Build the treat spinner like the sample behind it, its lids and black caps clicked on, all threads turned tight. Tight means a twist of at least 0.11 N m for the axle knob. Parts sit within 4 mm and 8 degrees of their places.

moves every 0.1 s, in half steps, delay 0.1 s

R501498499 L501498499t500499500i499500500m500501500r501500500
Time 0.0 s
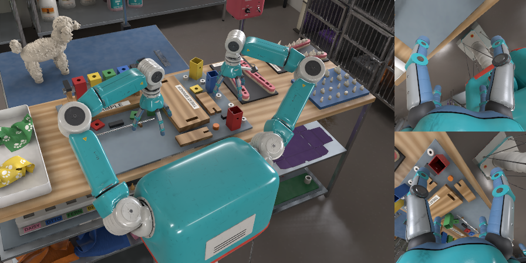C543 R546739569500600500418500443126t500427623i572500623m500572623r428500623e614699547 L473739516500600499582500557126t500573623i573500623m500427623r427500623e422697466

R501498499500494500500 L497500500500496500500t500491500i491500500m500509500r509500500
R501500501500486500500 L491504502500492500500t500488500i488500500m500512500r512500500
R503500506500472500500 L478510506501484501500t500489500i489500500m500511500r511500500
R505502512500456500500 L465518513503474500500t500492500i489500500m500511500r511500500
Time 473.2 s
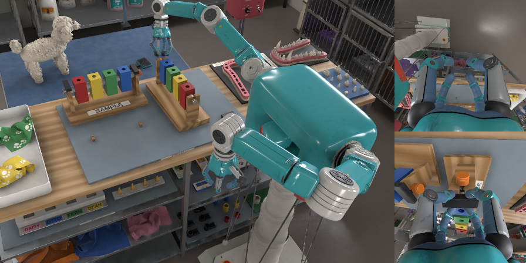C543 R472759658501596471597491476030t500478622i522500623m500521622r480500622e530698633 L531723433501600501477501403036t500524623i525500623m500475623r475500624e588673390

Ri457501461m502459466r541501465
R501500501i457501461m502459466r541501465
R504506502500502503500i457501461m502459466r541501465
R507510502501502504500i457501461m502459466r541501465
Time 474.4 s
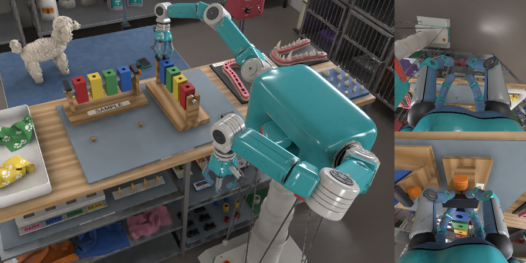C543 R473763658498596471596495474030t500478622i522500623m500521622r480500622e533695634 L531723433501600501477501403036t500524623i525500623m500475623r475500624e588673390

R502498493506500503500i457501461m502459466r541501466
R502498496510500505500i457501461m502459466r541502466
R502498496508500506500i456501461m502459466r541502466
R500498497507500505500i456501461m502459466r541502466
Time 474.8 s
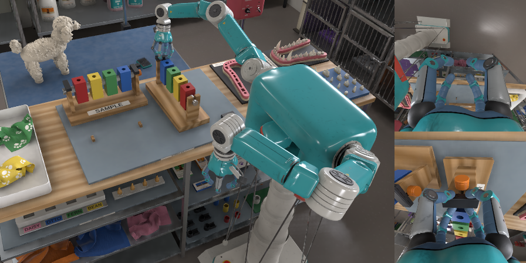C543 R473763657495597476597498474030t500478622i522500623m500521622r480500622e537691634 L531723433501600501477501403036t500524623i525500623m500475623r475500624e588673390

R499498501506500503500i456501461m502459466r541502466
R496500501504500499500i456501460m502459465r540502466
R494502500506500492500i456501460m502459465r540502466
R493502498509500486500i456501460m502459465r540502466
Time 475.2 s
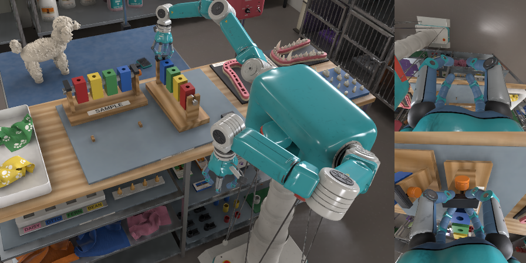C543 R472764657495598480597500474030t500478622i522500623m500521622r480500622e536691634 L531723433501600501477501403036t500524623i525500623m500475623r475500624e588673390

R494504497509498483500i456501460m502459465r540502466
R499504499508498488500i456501460m502459465r540502466
R504506502i456501460m502459465r540502466
R506508503i456502460m502459465r540502466
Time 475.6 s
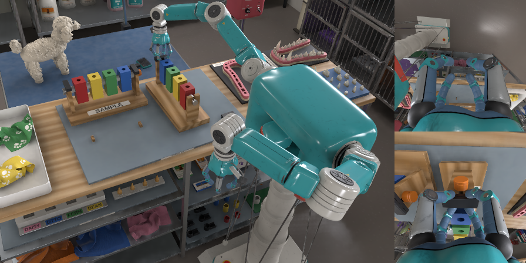C543 R472764657504599486597492475030t500478622i522500623m500521622r480500622e533694634 L531723433501600501477501403036t500524623i525500623m500475623r475500624e589673390

Ri456502460m502459466r540502467
Ri456502460m502459466r540502467
Ri456502460m502459466r540502467
Ri456502460m502459466r540502467
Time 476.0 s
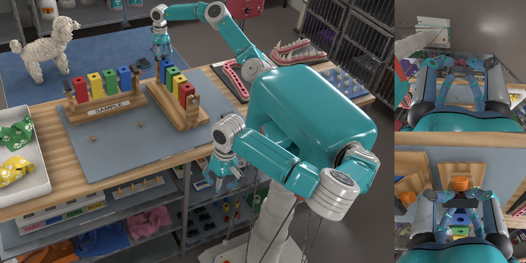C543 R472764657504599486597492475030t500478622i522500623m500521622r480500622e533694634 L531723433501600501477501403036t500524623i525500623m500475623r475500624e588673390

R503504500i456502460m503459466r540502467
R501500501499500499500t501529482i456502460m503459466r540502467
R501494504494500500500i456502460m503459466r540502467
R503484506486502502500i456502460m503459466r540502467
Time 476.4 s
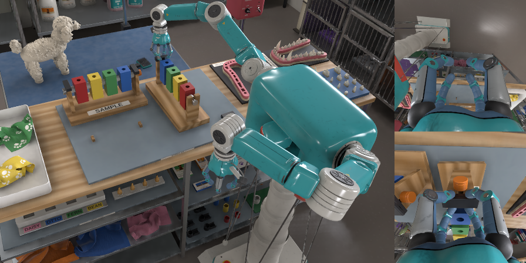C543 R472764657505599486596492475030t500478622i522500623m500521622r480500622e533694634 L531723433501600501477501403036t500524623i525500623m500475623r475500624e588673390

R504478510480502502500i456502460m503459466r540502467
R502476511477502502500i456502460m503459466r540502467
R501482510477502502500i456502460m503459466r540502468
R501488507483502502500i456502460m503459466r540502468
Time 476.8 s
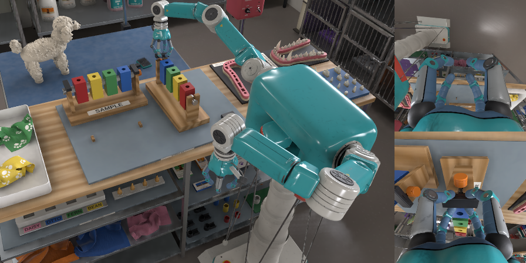C543 R472760659503595470596489475030t500478622i522500623m500521622r480500622e529700633 L531723433501600501477501403036t500524623i525500623m500475623r475500624e589673390

R501494504490502501500i456502459m503459465r540502467
Ri456502459m503459465r540502467
Ri456502459m503459465r540502467
Ri456502459m503459465r540502467
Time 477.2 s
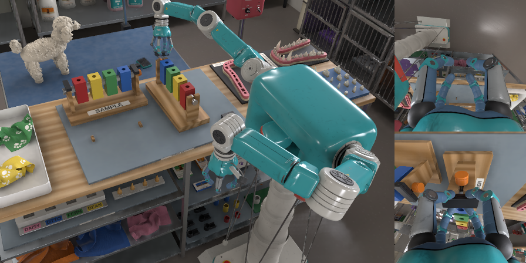C543 R472759659502593464596488475030t500478622i522500623m500521622r480500622e526703632 L531723433501600501477501403036t500524623i525500623m500475623r475500624e589673390

Ri456502459m503459465r540502467
R503500500i456502459m503459465r540502467
R503506500i456502459m503459466r540502468
R501508501500502500500i456502459m503459465r540502468
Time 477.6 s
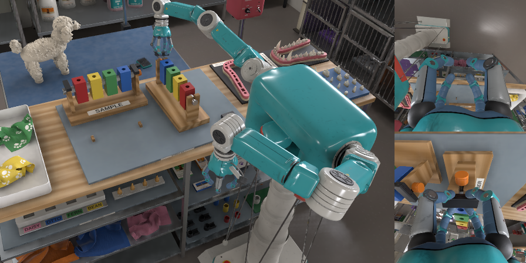C543 R472760659502593464596488475030t500478622i522500623m500521622r480500622e527703632 L531723433501600501477501403036t500524623i525500623m500475623r475500624e589673390

R501510501501502501500t501528482i456502459m503459465r540502468
R501510501501502501500t501528482i456502459m503459465r540502468
R503510500i456502459m503459466r540502468
R501508499i456502459m503459466r540502468
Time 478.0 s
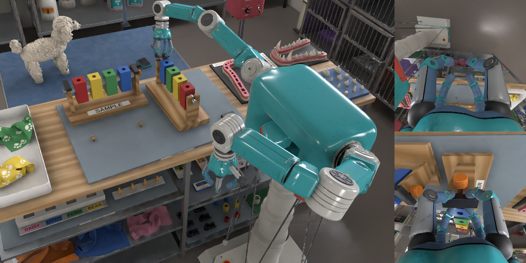C543 R472762659501594465596489473030t500478622i522500623m500521622r480500622e528703632 L531723433501600501477501403036t500524623i525500623m500475623r475500624e589673390

R502502496i456502458m503459465r539502468
R503498494i456502458m503459465r539502468
R502496493i456502458m503459465r539502468
R502498493504500502500t501528483i456502459m503459466r539502469
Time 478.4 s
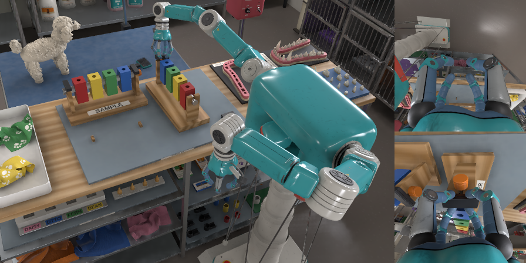C543 R473763658501594465596489473030t500478622i522500623m500521622r480500622e529702633 L531723433501600501477501403036t500524623i525500623m500475623r475500624e589673390

R502498493511500506500t501528483i456502459m503459466r539502469
R503498494515500508500t501528483i456502459m503459466r539502469
R503498494517500509500i456502458m503459465r539502468
R502498496514500509500t501528483i456502459m503459466r539502469
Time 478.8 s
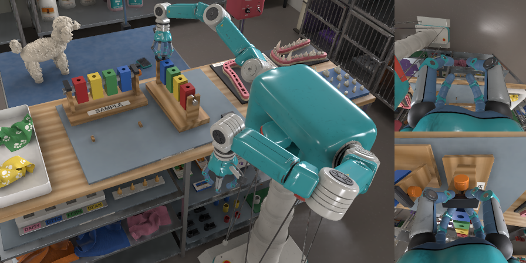C543 R473763657497596473596495473030t500478622i522500623m500521622r480500622e535693634 L531723433501600501477501403036t500524623i525500623m500475623r475500624e589673390

R500498497511500506500t501528483i456502459m503459466r539502469
R496500498508500500500t501528483i456502458m503459465r539502469
R493502498509500492500t501528483i456502458m503459465r539502469
R493504498509500486500t501528483i456502458m503459465r539502469
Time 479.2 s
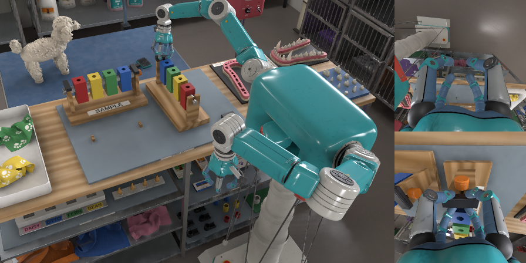C543 R472764657495598481596499473030t500478622i522500623m500521622r480500622e536691634 L531723433501600501477501403036t500524623i525500623m500475623r475500624e589673390

R493506498508500485500t501528483i456502458m503459465r539502469
R499506499505500487500t501528483i456502458m503459464r539502469
R504506502503500494500t501528483i456502458m503459465r539502469
R506508503t501528483i456502458m503459465r539502469
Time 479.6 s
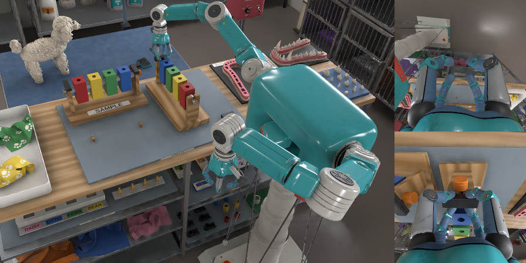C543 R472764657504599486596492474030t500478622i522500623m500521622r480500622e533694634 L531723433501600501477501403036t500524623i525500623m500475623r475500624e589673390

Rt501528483i456502458m503459465r539503469
Rt501528483i456502458m503459465r539503469
Rt501528483i456502457m503459465r539503469
Rt501528483i456502457m504459465r539503469
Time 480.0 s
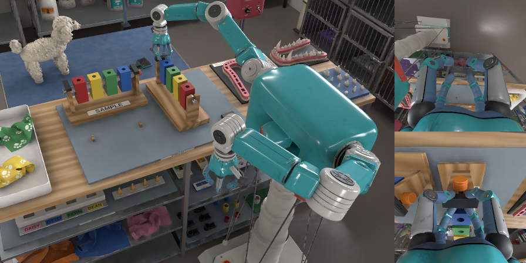C543 R472764657504599487596492474030t500478622i522500623m500521622r480500622e534694634 L531723433501600501477501403036t500524623i525500623m500475623r475500624e589673390

R501504501t501528483i456502457m504459465r539503469
R501502501499500499500t501528484i456502458m504459466r539503470
R503494503494500500500t501528483i456502457m504459465r539503469
R503484506486500499500t501528483i456502457m504459465r539503469
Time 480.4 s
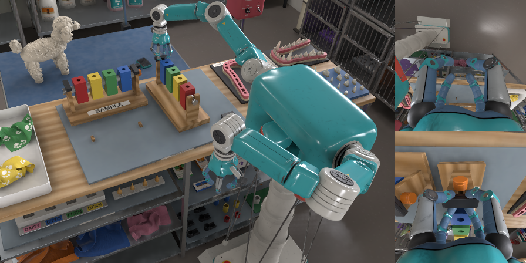C543 R472764657504599485596492474030t500478622i522500623m500521622r480500622e533694634 L531723433501600501477501403036t500524623i525500623m500475623r475500624e589673390

R504478510480500502500t501528483i456502457m504459465r539503469
R502478511476502503500t501528483i456502457m504459465r539503470
R504482510477502502500t501528483i456502457m504459465r539503470
R503488506484500501500t501527483i456502457m504459465r539503470
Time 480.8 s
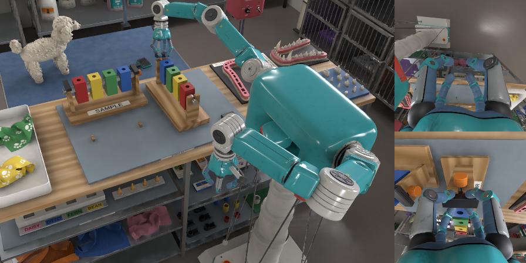C543 R472760659503595469596489475030t500478622i522500623m500521622r480500622e529700633 L531723433501600501477501403036t500524623i525500623m500475623r475500624e589673390

R501492504491500502500t501527483i456502457m504459465r539503470
R501496501496500501500t501527483i456502457m504459465r539503470
Rt501527484i456502457m504459465r538503470
Rt501527484i456502457m504459465r538503470
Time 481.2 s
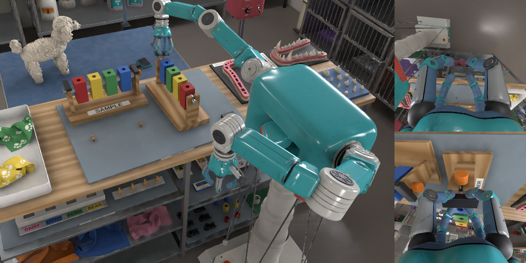C543 R473759659502594465596488475030t500478622i522500623m500521622r480500622e527702632 L531723433501600501477501403036t500524623i525500623m500475623r475500624e589673390

Rt501527484i456502457m504459465r538503470
R500500500500498500500t501527484i456502457m504459465r538503470
R501504501t501527484i456502457m504459465r538503470
R501510501499498501500t501527484i456502457m504459465r538503470
R501510501499496501500t501527484i456502457m504459465r538503471
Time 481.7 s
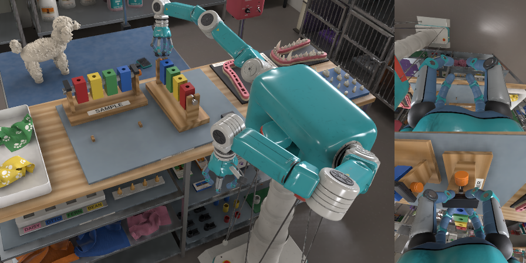C543 R472760659503594465596488476030t500478622i522500623m500521622r480500622e527704632 L531723433501600501477501403036t500524623i525500623m500475623r475500624e589673390

R500510500t501527484i456502457m504459465r538503471
R500510500t501527484i456502457m504459465r538503471
R501508499t501527484i456502457m504459465r538503471
R503502494t501527484i456502457m504459465r538503471
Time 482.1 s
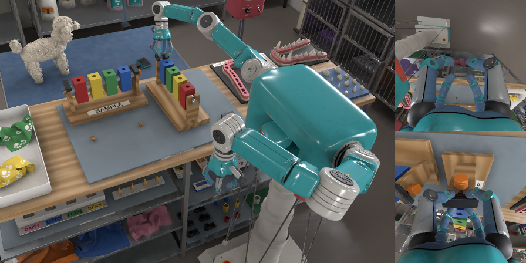C543 R472763659503593464597488478030t500478622i522500623m500521622r480500622e526705632 L531723433501600501477501403036t500524623i525500623m500475623r475500624e589673390

R505498493t501527484i456502457m504459465r538503471
R503496492t501527484i456502457m504459465r538503471
R500496494506500503500t501527484i456502457m504459465r538503471
R500498494511500506500t501527484i456502457m504459465r538503471
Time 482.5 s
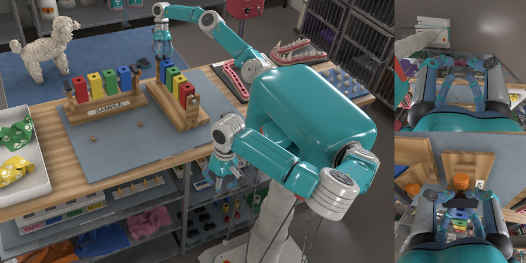C543 R473763658503594465597489478030t500478622i522500623m500521622r480500622e529701633 L531723433501600501477501403036t500524623i525500623m500475623r475500624e589673390

R503498494514500509500t501527484i456502457m504459465r538503471
R505498493515500511500t501527484i456502456m504459465r538503471
R503498494515500511500t501527484i456502456m504459465r538503471
R500498497512500508500t501527484i456502456m504459465r538503471
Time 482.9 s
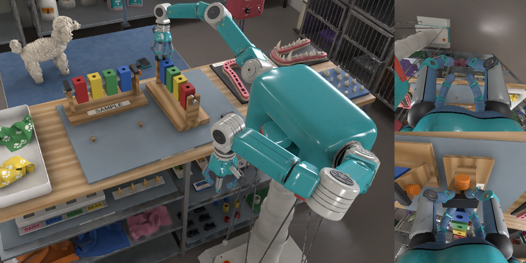C543 R473764656496597475597498477030t500478622i522500623m500521622r480500622e536691634 L531723433501600501477501403036t500524623i525500623m500475623r475500624e589673390

R497500500508500500500t501527484i456502456m504459465r538503471
R493502501506500492500t501527484i456502456m504459465r538503471
R492502500509500486500t501527484i456502456m504459465r538503471
R494504497511498485500t501527484i456502456m504459465r538503471
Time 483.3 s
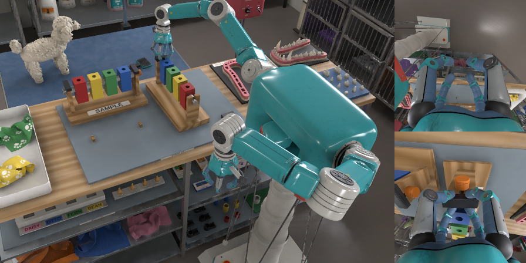C543 R472764657499598482597497477030t500478622i522500623m500521622r480500622e535693634 L531723433501600501477501403036t500524623i525500623m500475623r475500624e589673390

R499502499508498488500t501527484i456502456m504459465r538503471
R506502503t501527484i456502456m504459465r538503471
Rt501527485i456502456m504459465r538503472
R506500503t501527485i456502456m504459465r538503472
